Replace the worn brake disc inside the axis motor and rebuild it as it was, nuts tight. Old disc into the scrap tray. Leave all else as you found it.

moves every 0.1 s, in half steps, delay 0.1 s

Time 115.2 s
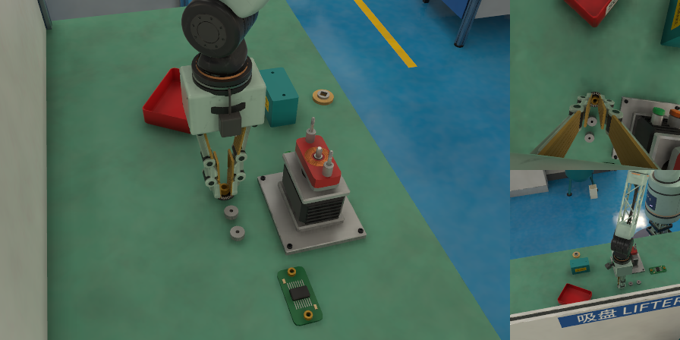C547 R491676408500600500597500526017e557496384

hold
R500502500
hold
R500502500500500500514
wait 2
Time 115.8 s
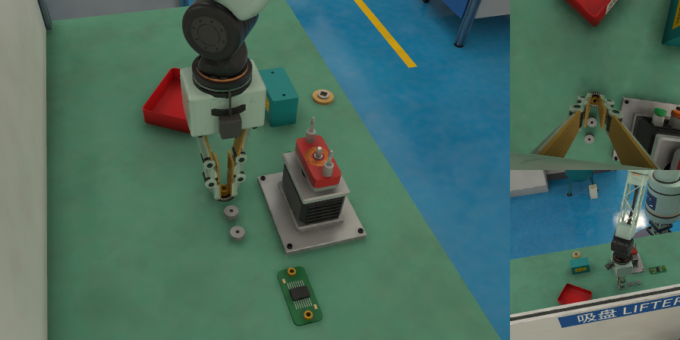C547 R491676408500600500597500526018e556496384

hold
R500492500
R500474500
R503448500
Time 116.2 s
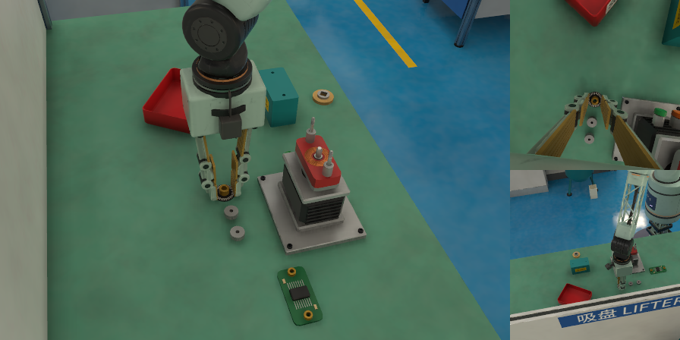C547 R491676408500600500597500526032e557496384

R506420501
R510402500
R518394501
R531396501
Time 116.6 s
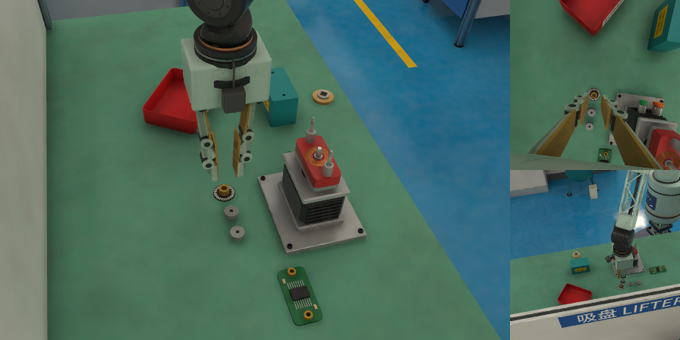C547 R492660408499600500597501526032e564485381

R542398503
R554404501
R565414503
R578426503
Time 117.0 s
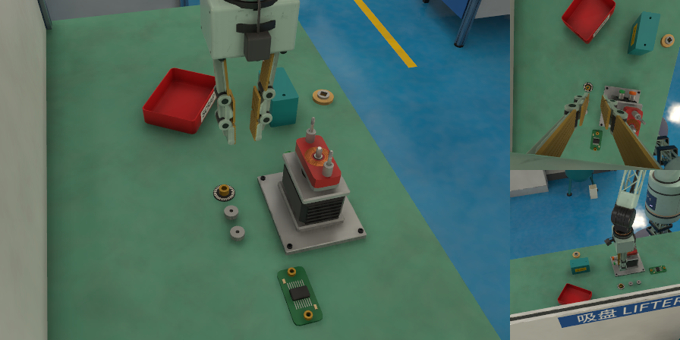C547 R501638408499600500597501526032e578469378

R589440504
R592460505
R584488504
R562518502
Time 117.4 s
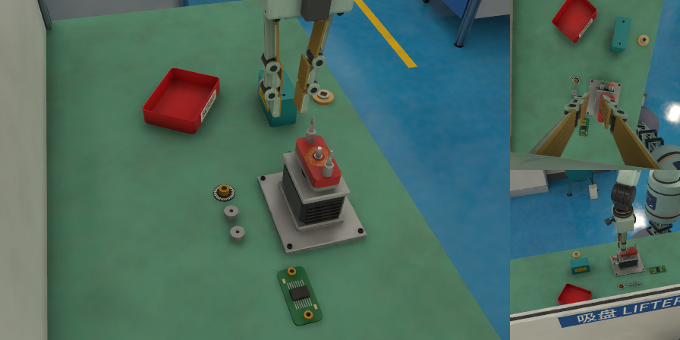C547 R519625409498600500597502526032e595455376

R534548502
R513566500
R500572500
R502562499
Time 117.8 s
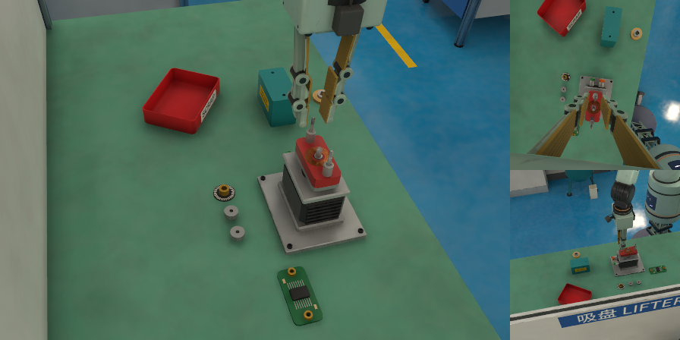C547 R528633409499600500597501526032e595456379

R500540500
R500522500
hold
hold
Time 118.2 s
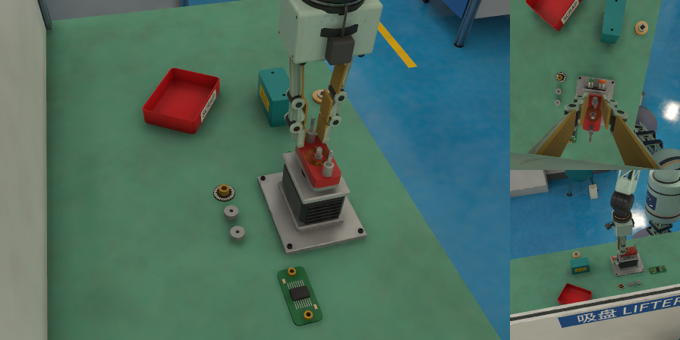C547 R528643410500600500597500526032e589461382

hold
hold
R500500500500500500479
hold
hold
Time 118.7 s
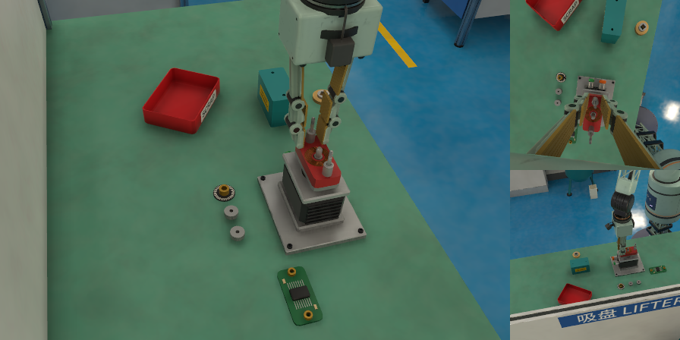C547 R528643409500600500597500526032e588461381

hold
hold
hold
R500494500
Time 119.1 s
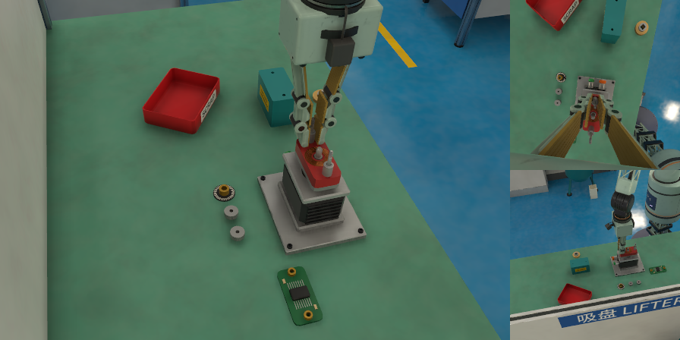C547 R528643409500600500597500526015e589461381

R500478500500500500495
R500460500500500500504
R500448500
R500444500
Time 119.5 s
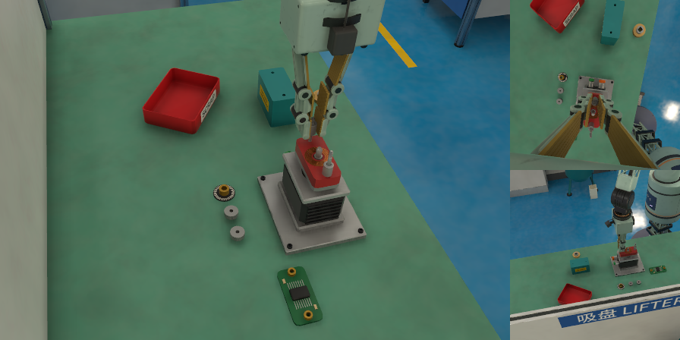C547 R528637409500600500597500526015e591459380

R500444503
R500450513
R497468538
R493492563
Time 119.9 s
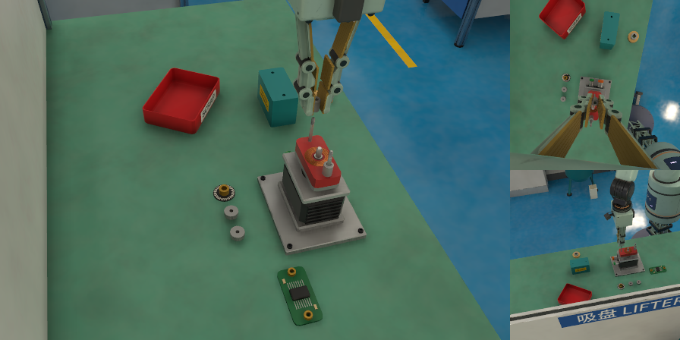C547 R528626411500600500597500526015e598453378

R494524583
R493550589
R492572582
R494584570
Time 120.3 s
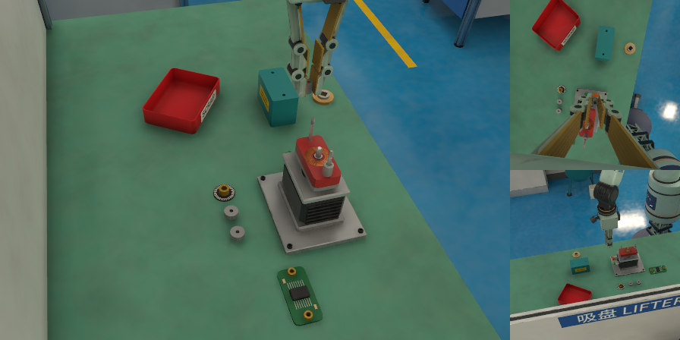C547 R526632429501600498597500526015e595459388

R496592556
R497598545
R498602534
R498604524
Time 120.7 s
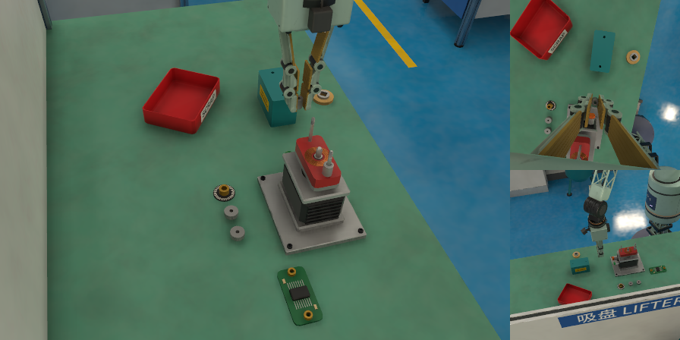C547 R525652440501600498597499526015e586472401

R498598514
R501586507
R501566502
R502546499
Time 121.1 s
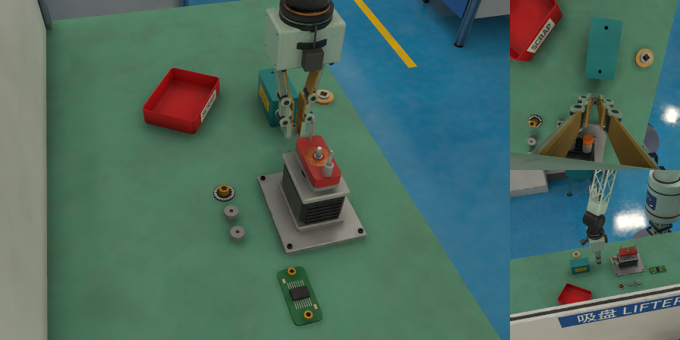C547 R525672443501600499597499526015e577486409

R500528497
R500516500
R500506500
hold
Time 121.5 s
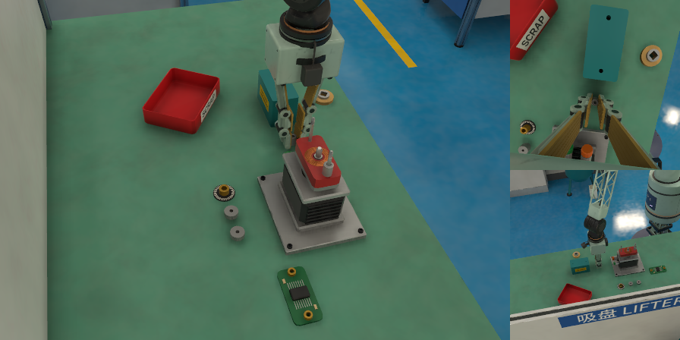C547 R525677443500600500597500526015e574490410

hold
R500502500500500500514
hold
hold
hold
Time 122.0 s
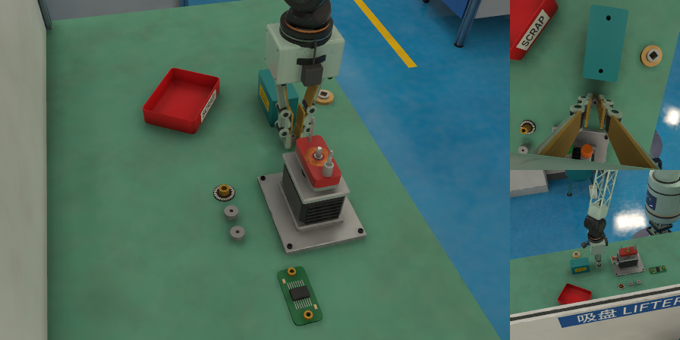C547 R525677443500600500597500526018e574490410

hold
hold
R500494500
R500478500
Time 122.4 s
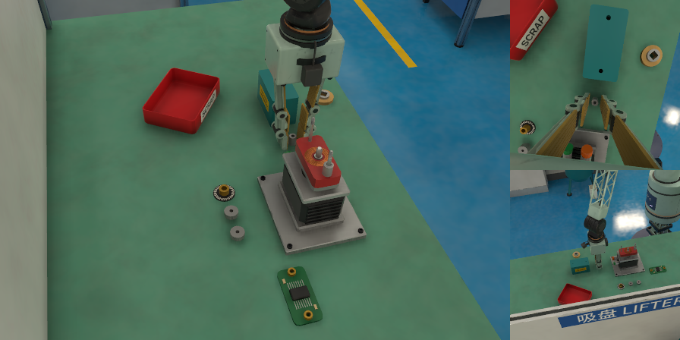C547 R525677443500600500597500526029e574490410

R500454497
R502426496
R501410492
R502402483
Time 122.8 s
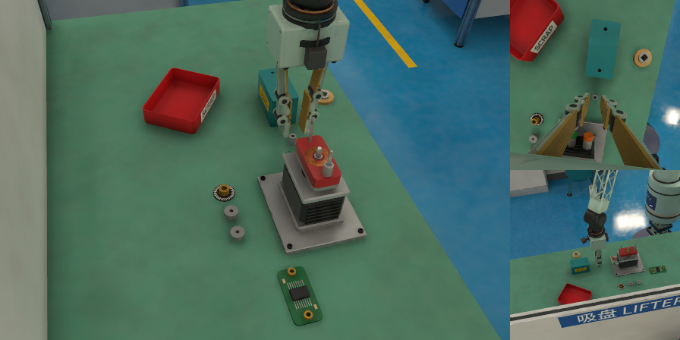C547 R525665442499600500597500526029e578484407

R502404473
R505404461
R508410451
R509418440
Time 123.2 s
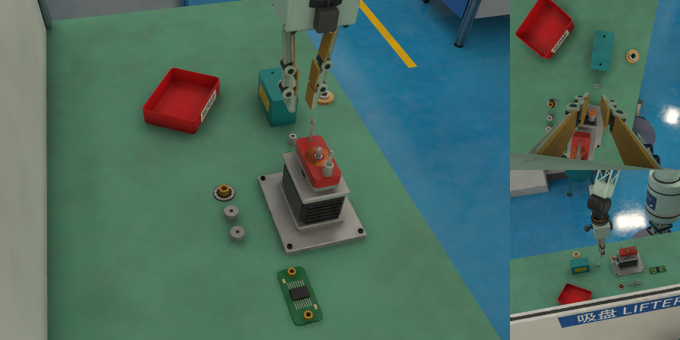C547 R526644436499600501597501526029e588469398

R510426431
R513432422
R512442415498498497503
R513452409498500497503
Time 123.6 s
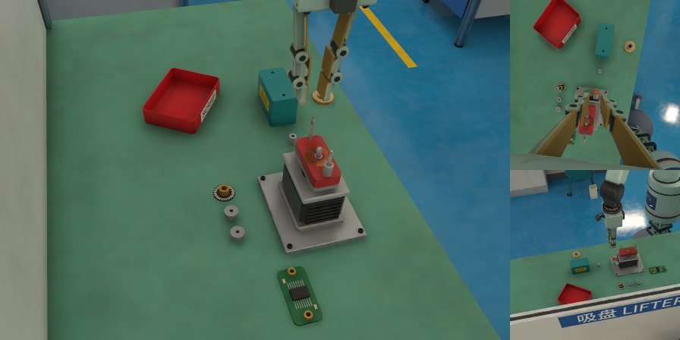C547 R529629420499600501597501526029e597456385

R514466403
R516480399
R513498406
R510522424
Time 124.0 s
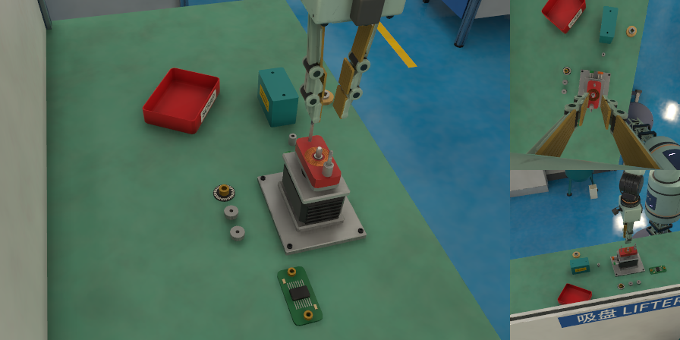C547 R532622399500600502597500526032e603448371

R508544448
R505562474
R501568492
R500568500
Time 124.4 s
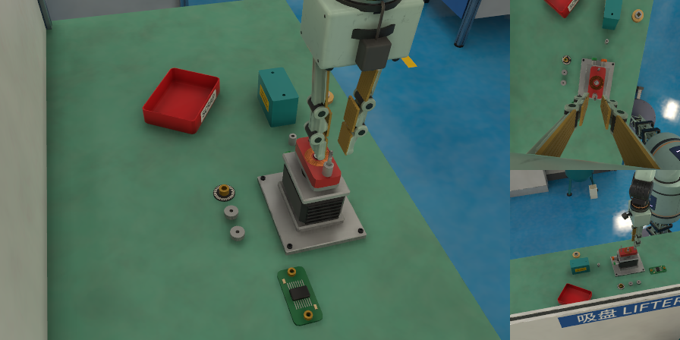C547 R533632390500600501597499526032e598450367

R500556500
R500536500
R500520500
hold
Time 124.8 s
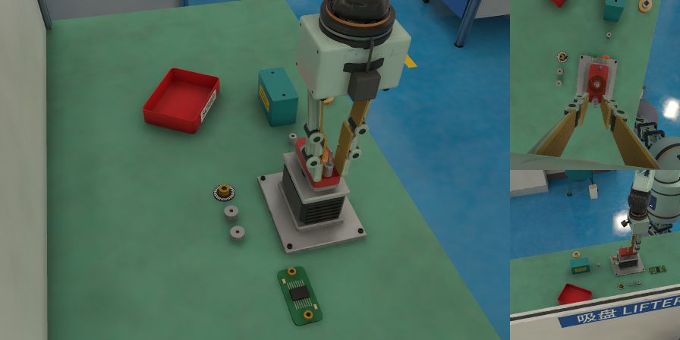C547 R533643390501600500597499526032e590457370

hold
hold
hold
R500500500500498500479
hold
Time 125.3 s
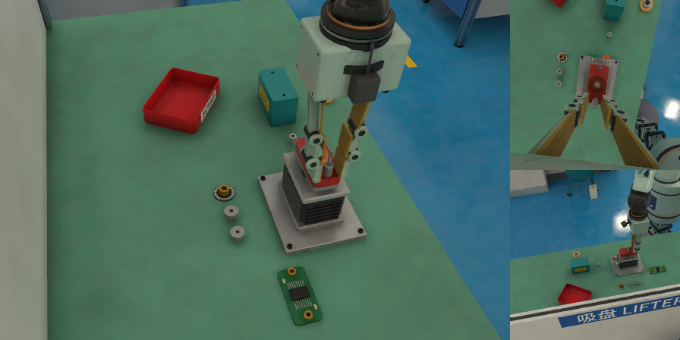C547 R533643390500600500597500526032e590457370

hold
hold
hold
hold
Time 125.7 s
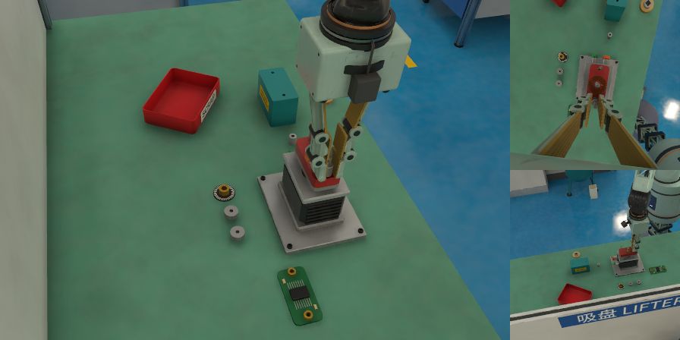C547 R533643390500600500596500527015e590457370

R500494500
R500476500500502500495
R500458500500502500504
R502446499500500500500
R499442498
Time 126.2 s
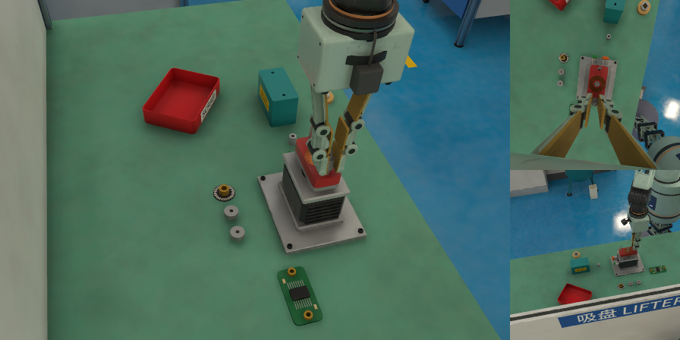C547 R533638390500600500597500526015e593454369

R496438498
R487444493
R466460478
R442486464
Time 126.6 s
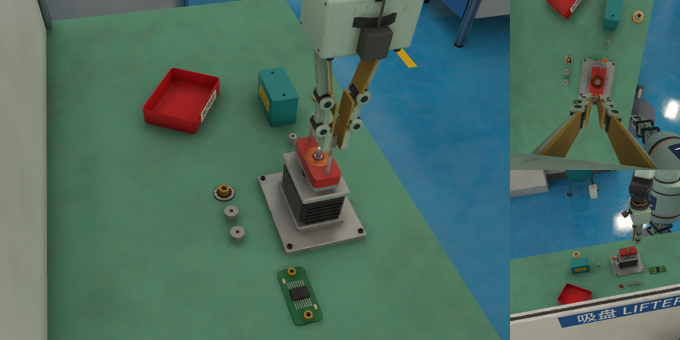C547 R532625389500600500597500526015e601448366

R425522455
R419552454
R426572456
R436584463
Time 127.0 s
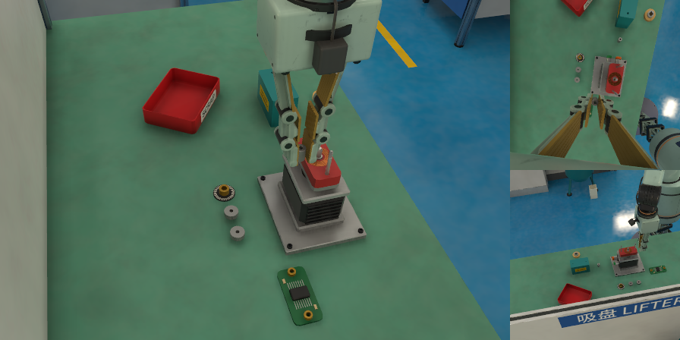C547 R518628381502600501597498526015e591454361

R447594468
R458602475
R467608480
R477608487499500506500
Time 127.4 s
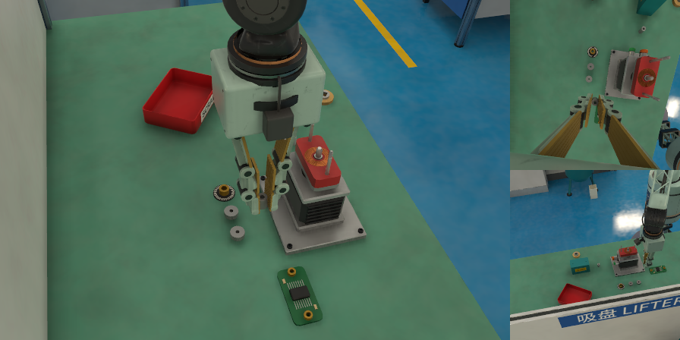C547 R506647374502600500596498526015e573468359

R485606491
R492592496
R497572500
R500548500
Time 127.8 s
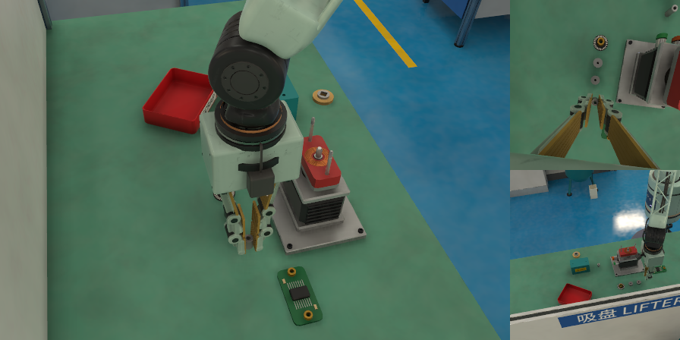C547 R502669371501600500597499526015e560483360

R500530500
R500518500
hold
hold
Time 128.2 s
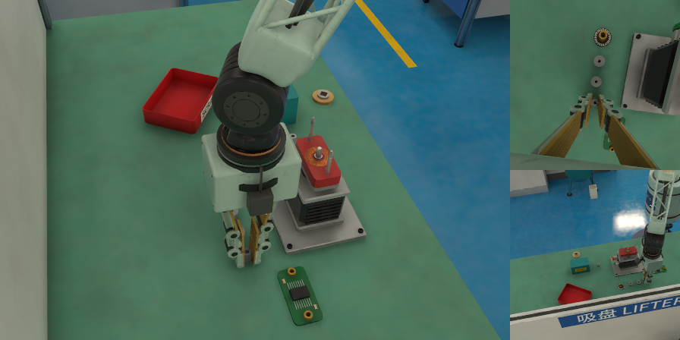C547 R502677371500600500597500526015e556488361

hold
R500502500500500500514
hold
hold
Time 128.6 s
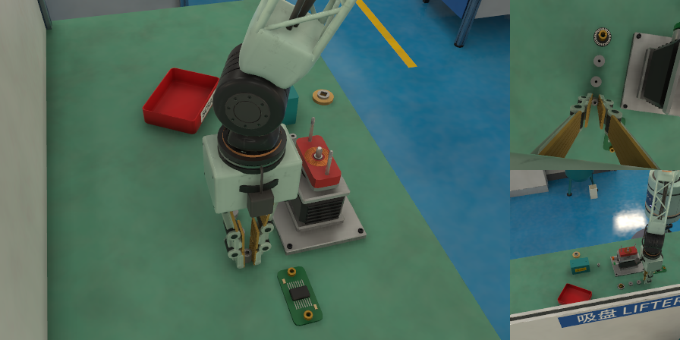C547 R502677371500600500597500526016e556488361

hold
hold
hold
R500494500
R500474500
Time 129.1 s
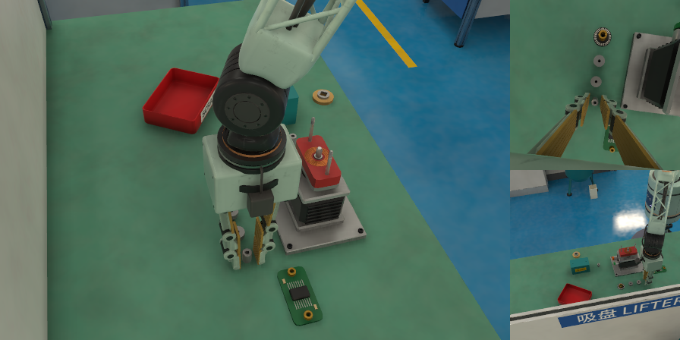C547 R502677371500600500597500526029e556488361

R501448502500500500506
R504420502
R506402505500500500513
R513394513
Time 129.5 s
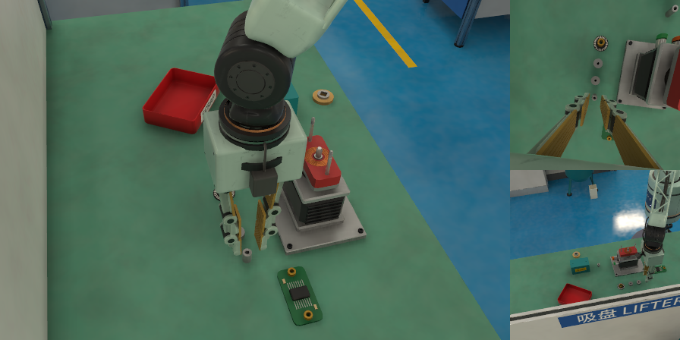C547 R502664372499600500597501526034e562481360

R519394521499500498509
R526398528
R535402536500500497507
R544410544
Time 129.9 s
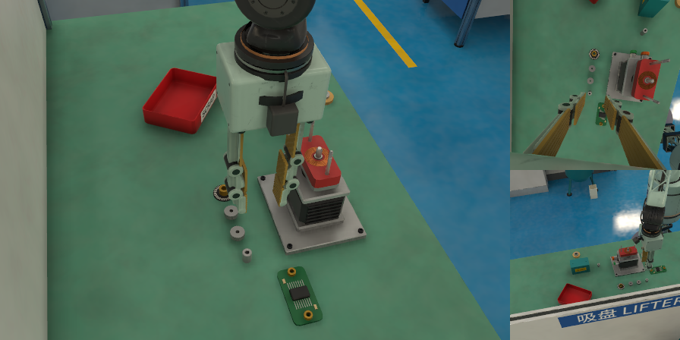C547 R507641376498600500597502526052e577465360

R553418552500500497506
R559432560
R564448567
R568472569
